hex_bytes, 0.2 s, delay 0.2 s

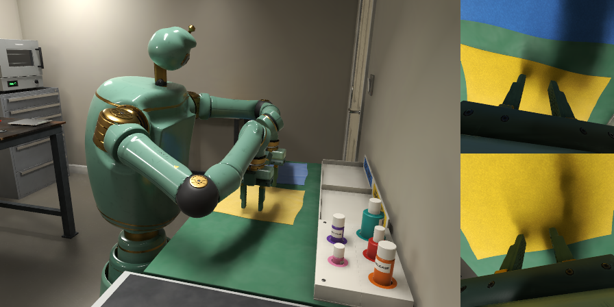R 68 430 926, -1 100 0, 94 0 -35, 41. L 132 428 1110, 0 100 0, 94 0 -34, 39. Base. Camera 1316, 0 28 96, 100 -1 0

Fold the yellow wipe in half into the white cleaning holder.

8047FB84E800800800A0B8047FB857800800800A53800800800
